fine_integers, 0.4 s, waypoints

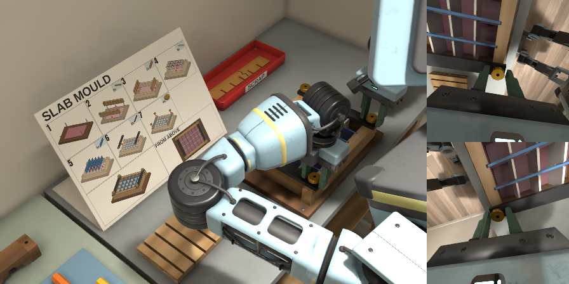R 401 -198 92, 0 0 -100, 100 4 0, 33. L 365 54 92, 0 0 -100, -100 -8 0, 35. Base. Camera -92 717 971, 55 -46 -70, -66 -75 -2
40124,-19804,9153,21738,22640,-20,3326,36505,5381,9173,23130,-21242,23,3524,0,0,0

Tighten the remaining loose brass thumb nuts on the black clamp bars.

40135,-19808,9234,19476,24611,-7,3320,36494,5382,9147,25156,-18803,31,3316,-9,-4,-1
